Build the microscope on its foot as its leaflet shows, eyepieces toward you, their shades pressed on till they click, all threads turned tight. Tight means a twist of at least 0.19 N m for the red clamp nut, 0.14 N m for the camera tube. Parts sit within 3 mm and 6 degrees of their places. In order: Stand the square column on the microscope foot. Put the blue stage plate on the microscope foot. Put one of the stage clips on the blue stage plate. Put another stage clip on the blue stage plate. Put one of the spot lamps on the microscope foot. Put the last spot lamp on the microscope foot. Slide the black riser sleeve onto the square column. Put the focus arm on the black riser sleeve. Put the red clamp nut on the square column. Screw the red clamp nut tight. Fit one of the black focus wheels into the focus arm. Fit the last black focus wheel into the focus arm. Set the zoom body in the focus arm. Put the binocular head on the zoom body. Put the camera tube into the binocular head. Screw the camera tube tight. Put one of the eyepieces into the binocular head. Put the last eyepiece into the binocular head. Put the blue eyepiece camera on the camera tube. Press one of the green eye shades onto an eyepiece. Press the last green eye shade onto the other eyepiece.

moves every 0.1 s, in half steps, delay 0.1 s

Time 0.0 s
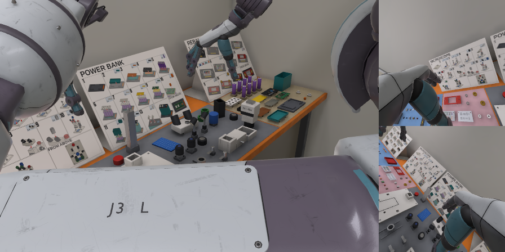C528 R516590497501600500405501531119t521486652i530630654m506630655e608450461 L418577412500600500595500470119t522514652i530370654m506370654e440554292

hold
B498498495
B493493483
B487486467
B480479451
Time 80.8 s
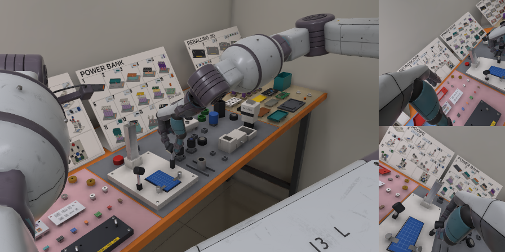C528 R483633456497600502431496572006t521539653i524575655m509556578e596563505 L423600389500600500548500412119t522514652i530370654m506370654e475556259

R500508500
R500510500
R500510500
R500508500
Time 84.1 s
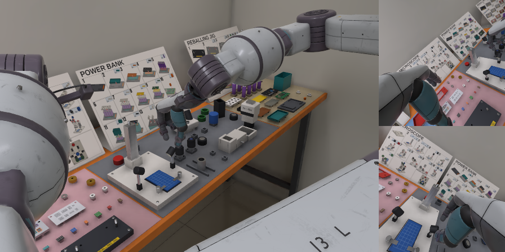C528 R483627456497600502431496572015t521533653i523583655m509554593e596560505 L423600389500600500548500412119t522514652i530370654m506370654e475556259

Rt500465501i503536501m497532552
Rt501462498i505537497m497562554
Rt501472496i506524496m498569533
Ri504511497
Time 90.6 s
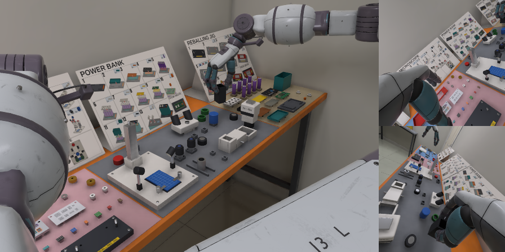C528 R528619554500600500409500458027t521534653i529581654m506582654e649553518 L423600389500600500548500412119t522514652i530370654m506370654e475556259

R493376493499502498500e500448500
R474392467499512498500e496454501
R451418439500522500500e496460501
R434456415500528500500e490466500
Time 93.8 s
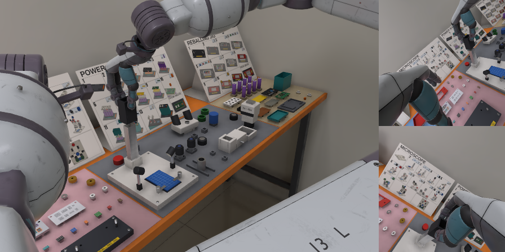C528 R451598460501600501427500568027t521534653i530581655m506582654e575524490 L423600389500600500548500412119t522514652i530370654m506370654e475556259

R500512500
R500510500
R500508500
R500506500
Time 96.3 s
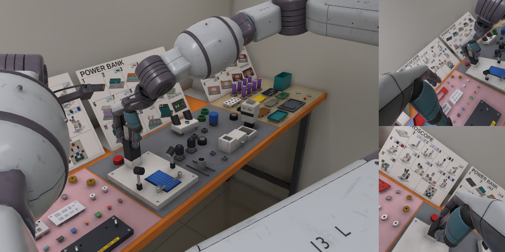C528 R451630460501600501427500568030t521532653i530582655m506583655e571541489 L423600389500600500548500412119t522514652i530370654m506370654e475556259

Rt502513497i500491498m500496499
Rt500501500i500499500m500499500
Rt500499500i500501500m500501500
hold
Rt500500499i500501500m500501500
Rt500499500i500501500m500501500
Rt500496500i500505500m500505500
Rt500495500i500507499m500506499
Rt500497500i500504500m500503500
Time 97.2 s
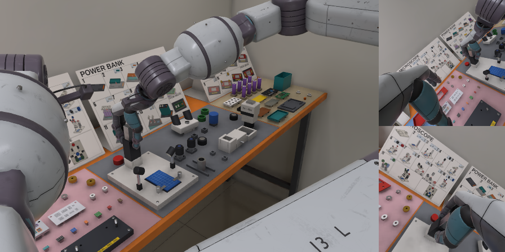C528 R451630460501600501427500568034t521531653i530584655m506585655e571542489 L423600389500600500548500412119t522514652i530370654m506370654e475556259

hold
R500490500
R500470500e504480502
R500444500e503464500
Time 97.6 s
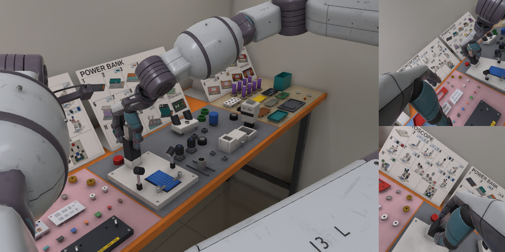C528 R451630460501600501427500568040t521527653i530588655m506588654e571541489 L423600389500600500548500412119t522514652i530370654m506370654e475556259

R500422500e506454501
R511416505500488500500t500497500i500503500m500503500e527454517
R530422515500470500500t500494500i500506500m500507500e554454538
R550446526499452498500t500490500i500509500m500510500
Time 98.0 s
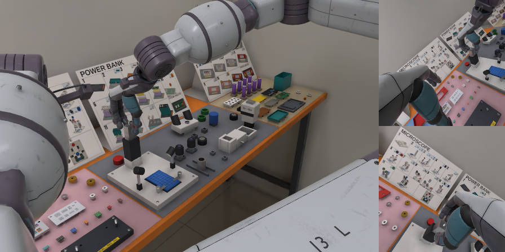C528 R452615460500600501425500566041t521527653i530589655m506589655e574533491 L423600389500600500548500412119t522514652i530370654m506370654e475556259

R559472531499440498500t500491500i500509500m500509500
R563496533497436500500e596508562
R563502533497434500500e597510556
R563500533497434500500e591512548
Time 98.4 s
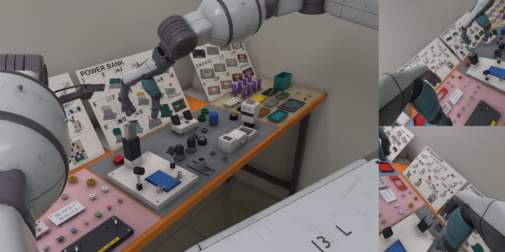C528 R463608466501600502405500533062t521517653i530599655m506599655e591530502 L423600389500600500548500412119t522514652i530370654m506370654e475556259

R562500532497436500500e584520541
R559500531497438500500e573526534
R560502533497438500500
R560500533497438500500e557568525
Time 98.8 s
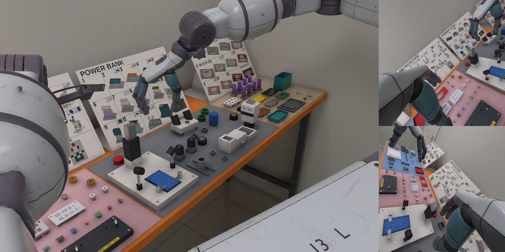C528 R476608472500600502401500487063t521516653i530600655m506600655e608533510 L423600389500600500548500412119t522514652i530370654m506370654e475556259

R563504533497436500500e552580522
R563506533496434498500e539568514
R563504533498434497500e527548507
R562500532499434498500e517534503
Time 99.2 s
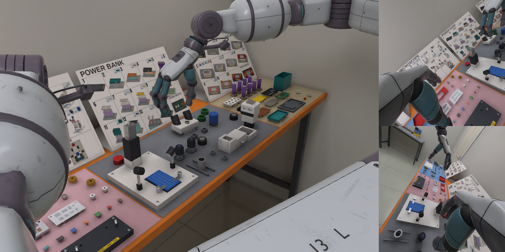C528 R489608478499600501416500445063t521516653i530600655m506600655e620546515 L423600389500600500548500412119t522514652i530370654m506370654e475557259

R562502532499434498500e506528501
R562502532499434496500e502522499
R564504531499434496500e496516498
R562500532500434497500e493506497
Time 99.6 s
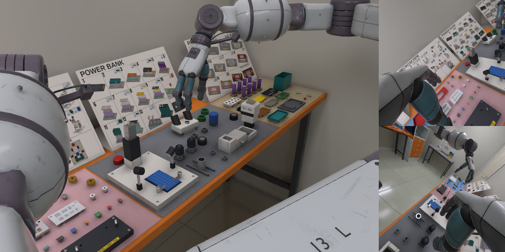C528 R502608484499600500450499413063t521516653i530600655m506600655e623552515 L423600389500600500548500412119t522514652i530370654m506370654e475556259

R563504533499434496500e490502497
R563504533501434494500e488500497
R562502532502434496500e489490498
R561502530502434496500e492482499
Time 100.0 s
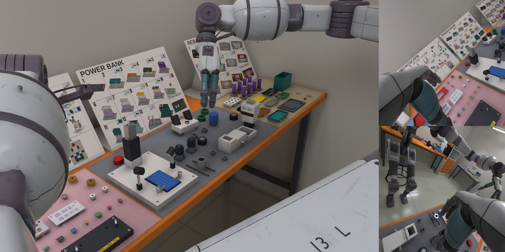C528 R515608491499600499495499400063t521516653i530600655m506600655e623553515 L423600389500600500548500412119t522514652i530370654m506370654e475556259

R564502531502434496500e494484499
R564500531500434497500e500490500
R564502531500434497500e506490501
R561516530501436494500e506474501
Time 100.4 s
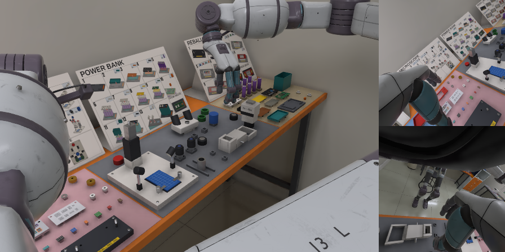C528 R528608497498600499540500408063t521516653i530600655m506600655e623550515 L423600389500600500548500412119t522514652i530370654m506370654e475556259

R555542529502442496500e501458502
R546572523502452496500e500464500
R529596513502472496500e492502499
R509602506e488530497
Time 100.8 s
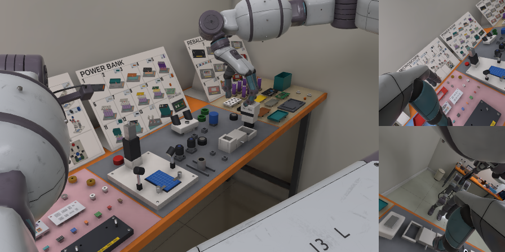C528 R540616502499600499573500432063t521516653i530600655m506600655e625544516 L423600389500600500548500412119t522514652i530370654m506370654e475556259

R501596502e488540497
R498572501e488530497
R502550499
R502530499
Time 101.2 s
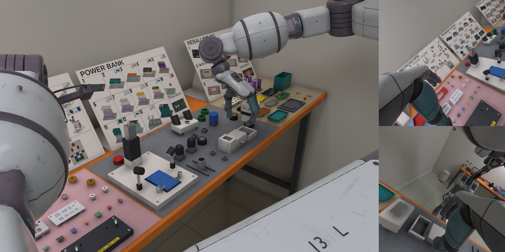C528 R541636503501600499576499435063t521516653i530600655m506600655e622552515 L423600389500600500548500412119t522514652i530370654m506370654e475556259

R500514500
R500504500
hold
hold
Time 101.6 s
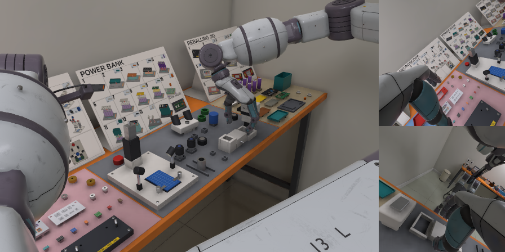C528 R541639503501600500576499435063t521516653i530600655m506600655e622553515 L423600389500600500548500412119t522514652i530370654m506370654e475556259

R500512500
R500524500
R500536500
R498536501
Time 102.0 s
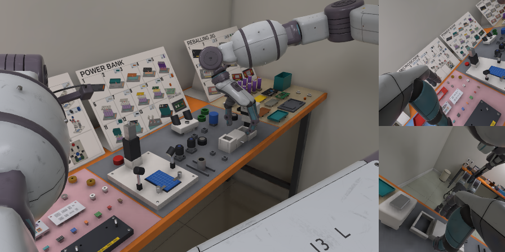C528 R541643503501600500576499435063t521516653i530600655m506600655e621555515 L423600389500600500548500412119t522514652i530370654m506370654e475556259

R500532500e493510497
R500522500500498500500
R500510500
hold
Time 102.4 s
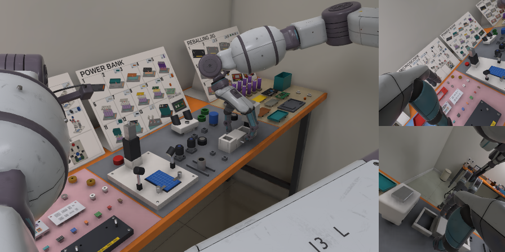C528 R541648503501600500577499436063t521516653i530600655m506600655e620557514 L423600389500600500548500412119t522514652i530370654m506370654e475556259

hold
Rt500504500i500498500m500498500
Rt500507500i500495500m500495500
Rt500510500i500491500m500491500
Rt500511500i500489500m500489500
